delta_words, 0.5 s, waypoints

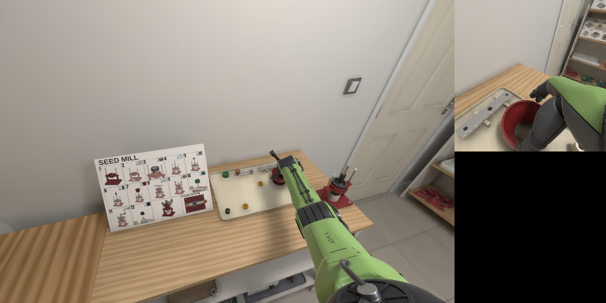R 274 656 683, -22 91 36, 85 0 53, 96, tips 15 -12 123, 24 106 124, 6 106 125, -10 40 66. Base. Camera 1581, 0 61 80, 100 0 0

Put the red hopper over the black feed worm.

R left 1 down 3 away 1 tipaway 0 close 7t500510501i500495501m500495500r500500500 B500500500
